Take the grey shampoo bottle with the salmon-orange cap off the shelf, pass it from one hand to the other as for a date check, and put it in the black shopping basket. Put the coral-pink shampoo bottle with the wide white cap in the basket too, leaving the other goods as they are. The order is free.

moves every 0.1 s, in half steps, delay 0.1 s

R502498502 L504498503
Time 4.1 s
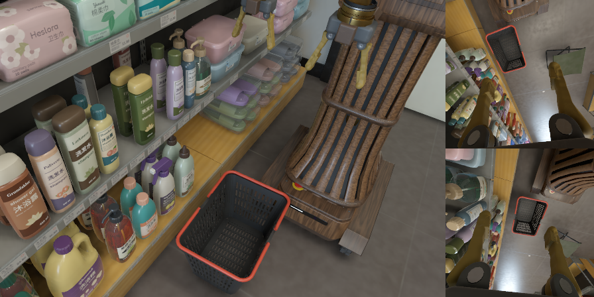C543 R530613484500600500585500448100e526483480 L569597415500600500585500448100e635505401

R491506495501502504500 L504496503502494502500
R474516482502506512500 L504494501503486505500
R455530463501512522500 L509492497507476507500
R436542444501518531500 L511490494513464510500
R422552429498522538500 L511486492517456511500
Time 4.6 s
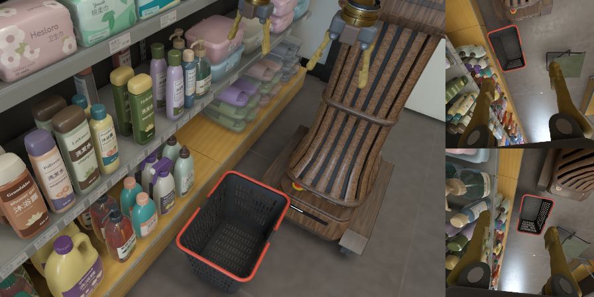C543 R527616481495600501584505445100e529485475 L569596415498600502588503453100e637505399

R415558418496522542500 L514484490518448513500
R414560414491522545500 L514482490518446513500
R414560412487520547500 L514482490518444513500
R417558408481518546500 L512482490520444513500
R418556404477514547500 L512482490521444511500
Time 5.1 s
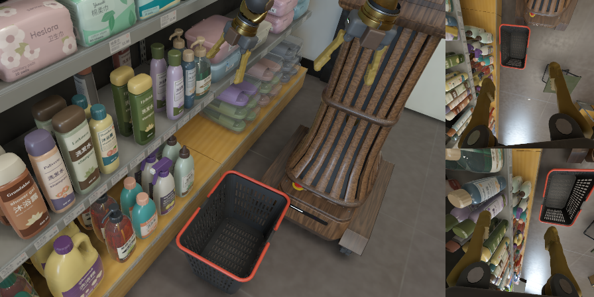C543 R508628464465593501568526432100e543501457 L572593412486598512598515491100e646504394

R420552401473510546500 L512482490521446511500
R423546397469504546500 L512480490521446511500
R427536394465498543500e542626492 L510480487521446511500
R432528392461492545500e508612511 L510480487521444511500
R432518392457488544500e473606528 L510480487523446512500
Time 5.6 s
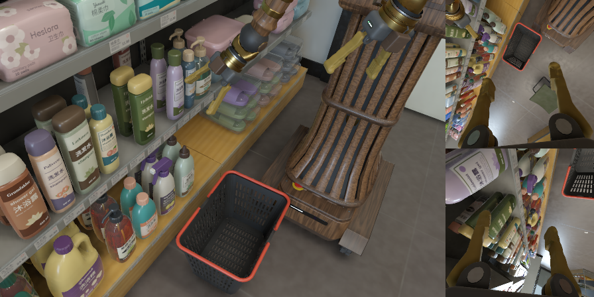C543 R493638445440579488556531423100e557524449 L573590410473595518594521527100e656502389

R431508394455484546500e464610539 L510480485523446512500
R433494399453478545500e467612545 L510480485523446512500
R438482403451470543500 L510478485523446512500
R445466411450462537500 L511478483525446510500e532504491
R452456418451454529500 L513478484525446510500e529504492
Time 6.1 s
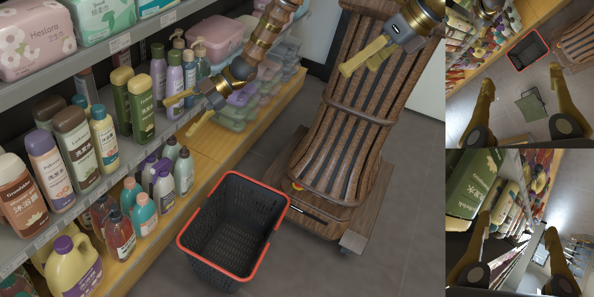C543 R479640420424547456559522422100e553542455 L575586406457588519572520567100e665500387

R459442423454448521500 L511478483527448510500e529504492
R462434429460442512500 L511476483527448510500e531506493
R467426436467440505500 L513478484527450510500
R472422445474438498500 L513478484527452510500
R480426458483444493500 L512480488523460510500
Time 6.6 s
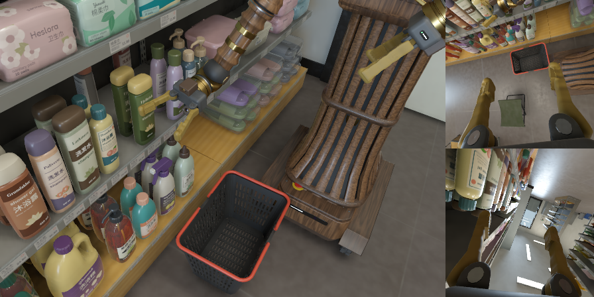C543 R471630404443522421582508443100e544554464 L577581401444581517541509591100e672495387

R488434472489452492500 L509484491519468507500
R494452487495466493500 L507488497514480504500
R500470498
hold
hold
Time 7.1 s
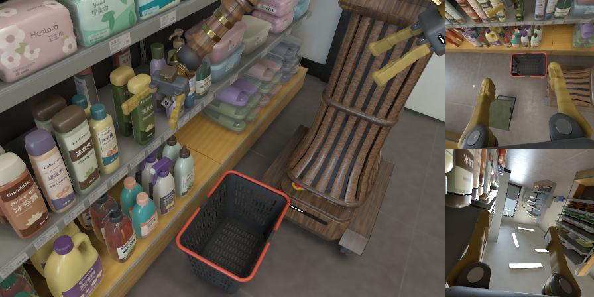C543 R467621398466518408594501466100e536555471 L579579399438577516525499597100e677492387

R507490507
hold
hold
hold
R509490507
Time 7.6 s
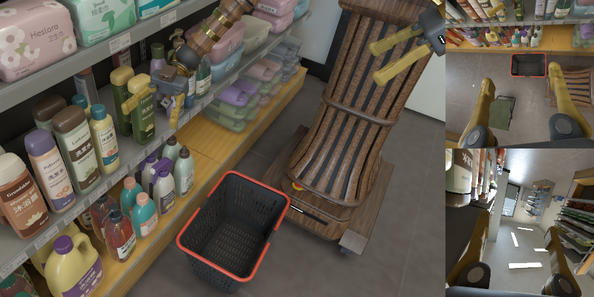C543 R467620398468518407594501467100e535555472 L579579399438577516524499597100e677493387

R509488509 L502500510
hold
hold
L501498508
hold
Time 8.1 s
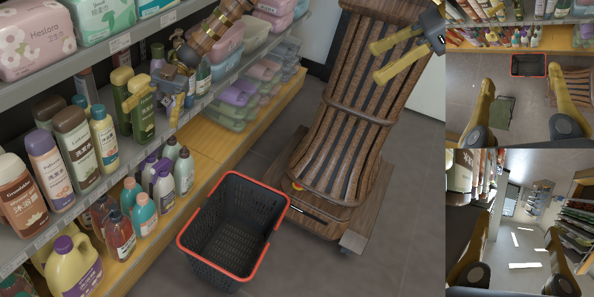C543 R468620398467518407594501467100e535554471 L579579399438577516524499597100e677492387

hold
hold
L501502506
L501506506
Re498524510 L501512506e493540491
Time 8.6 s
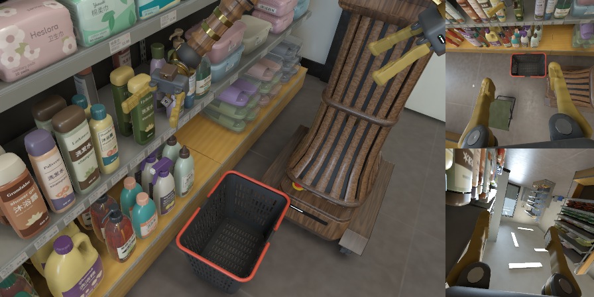C543 R468620398467518407594501467100e535554471 L579579399438577516524499597100e677492387

R505492505e500522502 L503518509e495548493
R505494505e501520496 L503524509e497556491
Re499520494 L501530508e498564490
Re499520492 L501534508e498570490
Re500522490 L501538508e498574490
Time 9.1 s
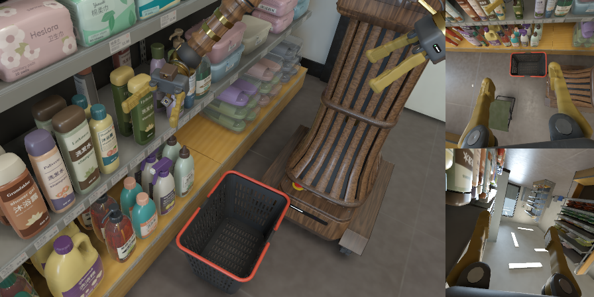C543 R468620398467518407594501467100e536553468 L579583399438577516524499597100e676495387

R504494503e502522490 L501542506e500580490
Re502524488 L501546506e500584488
Re502524488 L501550506e500586488
R504496503e502526488 L501554506e500588490
R502496502e502526490 L501556508e500590490
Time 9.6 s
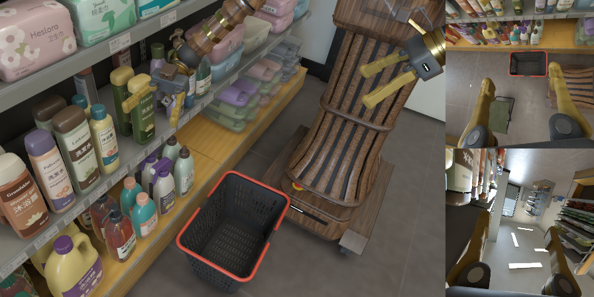C543 R468620398467518407594501467100e538553462 L579592399438577516524499597100e676504387

R502496502500500500500e502528490 L501558508e500592490
R502496502e502528490 L501558508e500594490
Re503528492 L503560507e500594490
Re503530492 L503560507e500592490
Re503532494 L501558506e500592490
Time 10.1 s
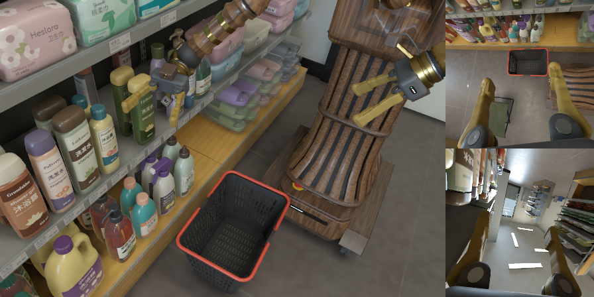C543 R468620398467518407594502467100e540554458 L579605399438577516524499597100e676517387

R502498502e503532496 L501556506e500590490
Re503532496 L501554506e500588490
Re500532498 L501552506e500584490
Re500530498 L501548506e500580490
R502498502e500530500 L501544508e500576490
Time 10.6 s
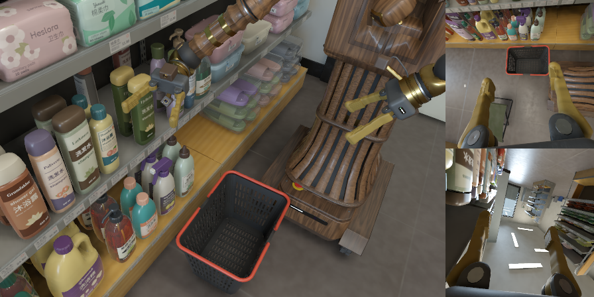C543 R468620398467518407594501467100e542557456 L579616399438577516524499597100e676528387

Re500530500 L501540508e500572490
R504500503e498530502 L503536507e500568490
Re498528502 L503530507e499562492
L501524506e497556491
R502500502 L501518506e497550491
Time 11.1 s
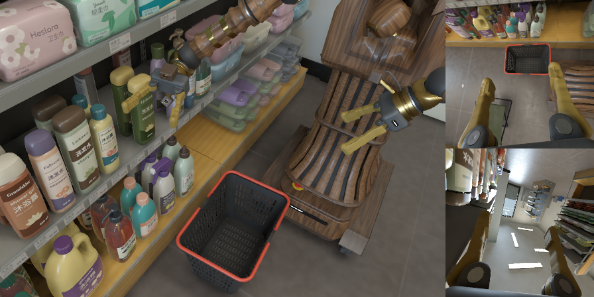C543 R468620398467518407594501467100e544559455 L579624399438577516524499597100e676536387

L501512506e500544490
Le500538490
hold
hold
E604500
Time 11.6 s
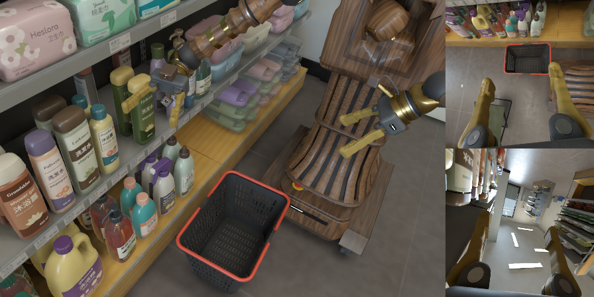C543 R468620398467518407594501467100e544559455 L579626399438577516524499597100e676539387

hold
hold
hold
hold
hold
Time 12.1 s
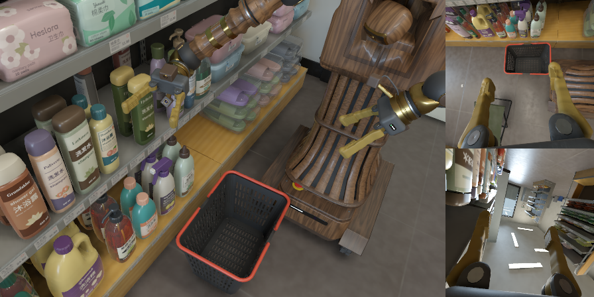C543 R468620398467518407594501467100e544559455 L579626399438577516524499597100e676539387

hold
Re501530498
Re519554488 Le496532491
R502498504e535574483
Re537588484
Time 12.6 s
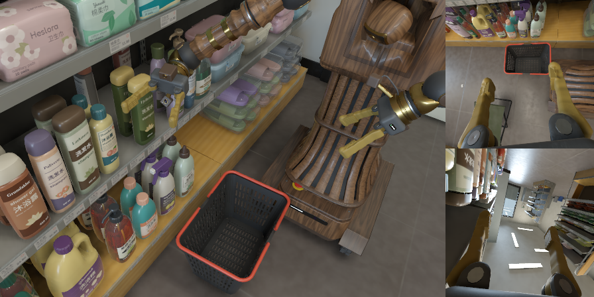C543 R467620398467519407594501467100e546561454 L579626399438577516524499597100e676539387

Re541594489
Re537598496
Re533598503
Re525594509
Re516592516
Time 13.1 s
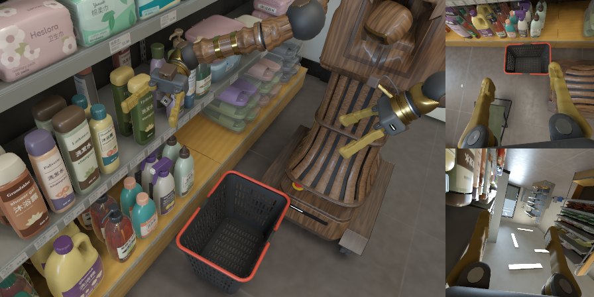C543 R467620398467519407594501467100e555577451 L579626399438577516524499597100e676539387

R502498501e512592523
Re508594530
Re504590534
Re501586539
Re493582544
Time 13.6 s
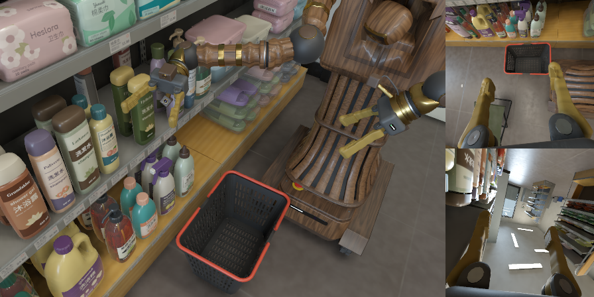C543 R467620398467519407594501467100e561595454 L579626399438577516524499597100e676539387

Re489580549
R503498502e485568547
R503498502e485544535
hold
hold
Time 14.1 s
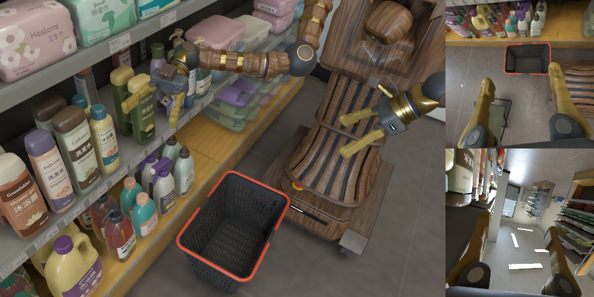C543 R468620398467519407594501467100e561609461 L579626399438577516524499597100e676539387

hold
hold
R497494526500502500487
R494492552499506497500
R487490584498510496500
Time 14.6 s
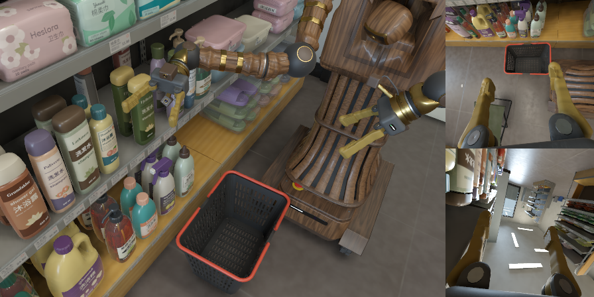C543 R467620400467519407594501467093e561610462 L579626399438577516524499597100e676539387

R482490605496514495500e493518517
R469488611496518495500e485518519
R455484608498522496500e475514520
R437484595497524498500e460504519
R425484584497524498500e449496517
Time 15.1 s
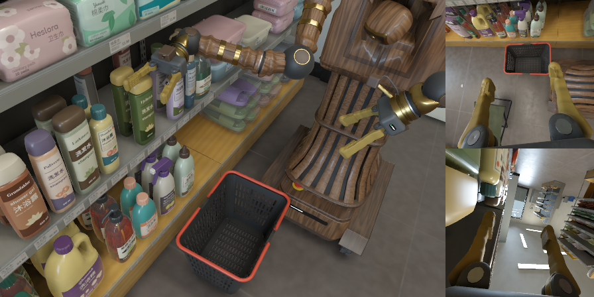C543 R462618417458518411590498457087e561614465 L579626399438577516524499597100e676539387

R418482575495522497500e441490519
R418484568495520497500e437488522
R421484566492516498500e435486525
R424486565492514498500e434486527
R428486567492512498500e434486531
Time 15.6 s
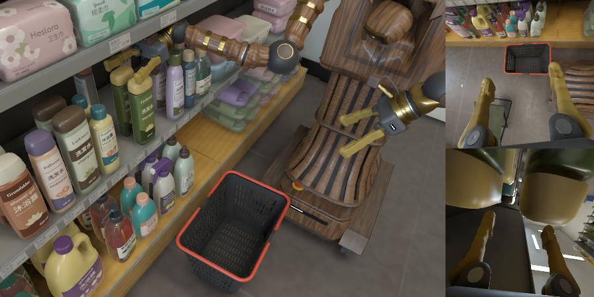C543 R445615434446516418583494444087e551613469 L579626399438577516524499597100e676539387

R429488568492510498500e434486536
R430490571492510498500e433486540
R431494573492510498500e433486545
R429500577493510496500e432484551
R427506576495510493500e429480556
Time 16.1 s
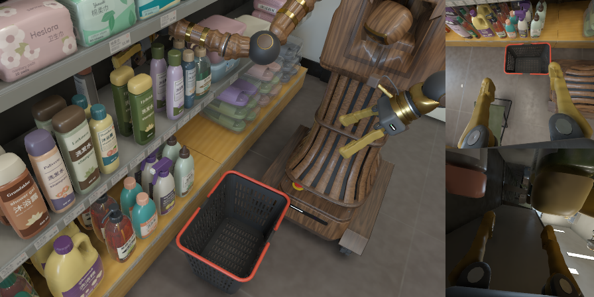C543 R430613447440512421579490439087e539610476 L579626399438577516524499597100e676539387

R432510563498508492500e433478554
R441512547500504491500e441478552
R464510528
R482504515
hold
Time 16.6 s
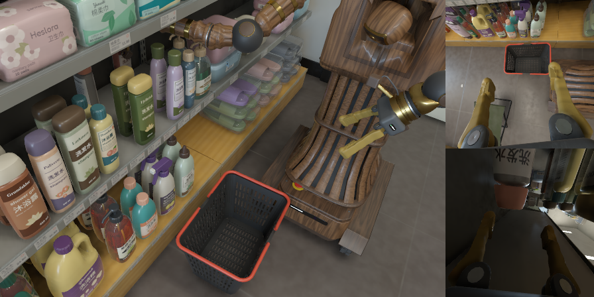C543 R418616457438514423576485436087e527607485 L579626399438577516524499597100e676539387

hold
R501498503
hold
hold
R486510504503500495500
R471524507508498491500
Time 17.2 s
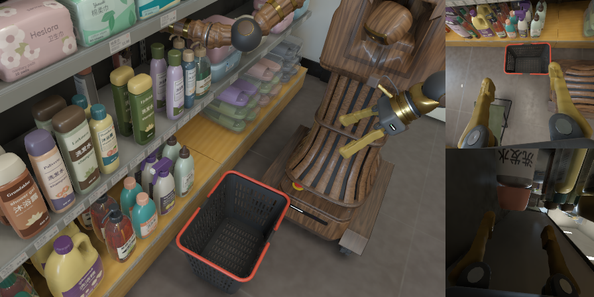C543 R417616458438515423576485436087e526607486 L579626399438577516524499597100e676539387

R467536506513496489500
R475544504521492491500
R487546502526492494500
R496544500527492497500
R501544498529492498500
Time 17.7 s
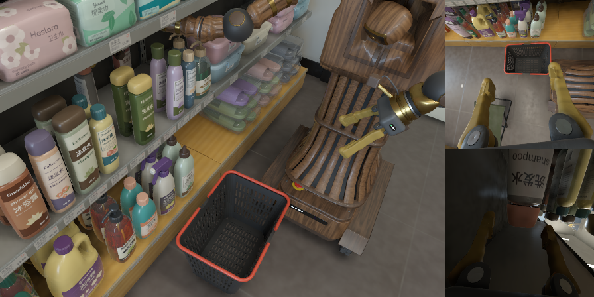C543 R411623458442526423577487437087e519603493 L579626399438577516524499597100e676539387

R502544497529494498500
R504544493526494499500
R505540491522496498500
R505528491514496499500
hold
